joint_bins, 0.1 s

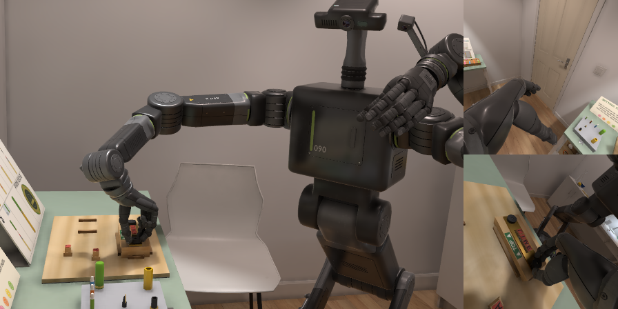R joints 90 37 -108 58 116 -105 -152, 472 -324 841, -1 0 -100, -99 14 1, 20, tips 15 27 125, 24 63 126, 6 62 126, -10 40 66, -22 40 59. L joints 76 58 -27 125 64 -91 95, 468 226 1211, 43 -60 -68, -86 -50 -10, 96, tips 15 12 123, 21 -106 124, 4 -106 125, -13 -107 122, -28 -104 102. Torso joints 268. Camera 1345 562 1320, -80 -56 -21, -59 81 7

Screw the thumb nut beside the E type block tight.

128 129 128 130 128 129 130 9 129 132 126 128 126 127 128 126 127 128 128 126 129 128 126 128 128 128 128 128 128 128 255 128 128 128 128 128 128 128 128 128 128 128 128 128 128 128 128
